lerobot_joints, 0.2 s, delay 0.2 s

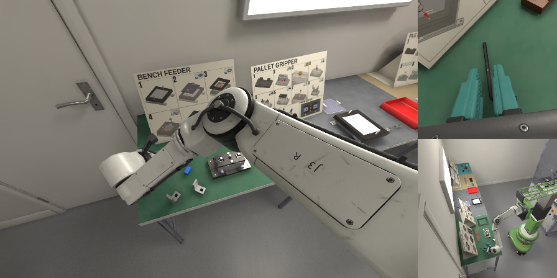R joints -2 80 -128 79 53 -87 -36, 912 200 35, 51 -52 -68, -71 -70 0, 18. Torso joints 514. Base. Head -22 50. Camera 513 167 570, 59 -23 -77, -37 -93 0
{"j1.pos": -2.4, "j2.pos": 80.2, "j3.pos": -127.9, "j4.pos": 79.5, "j5.pos": 53.0, "j6.pos": -87.3, "j7.pos": -35.6, "grip.pos": 19, "t1.pos": 514.0, "forward.pos": 0.0, "left.pos": 0.0, "turn_left.pos": 0.0, "pan.pos": -21.6, "tilt.pos": 50.5}

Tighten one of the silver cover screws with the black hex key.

{"j1.pos": -3.7, "j2.pos": 77.9, "j3.pos": -127.4, "j4.pos": 77.8, "j5.pos": 48.9, "j6.pos": -92.0, "j7.pos": -35.0, "grip.pos": 19, "t1.pos": 511.2, "forward.pos": 0.0, "left.pos": 0.0, "turn_left.pos": 0.0, "pan.pos": -21.7, "tilt.pos": 50.4}
